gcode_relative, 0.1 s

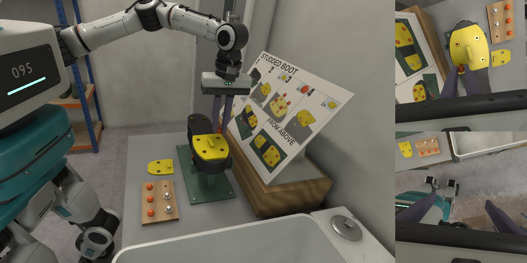R 236 -229 446, 0 0 -100, 0 -100 0, 128. L 571 170 199, 0 0 -100, -98 -22 0, 17. Base. Camera 549 -387 536, -7 84 -54, 99 12 6

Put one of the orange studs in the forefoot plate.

T2 G91 G1 X-0.1 Y-0.1 Z-4.4 A0.0 B0.0 C0.5 S0.2
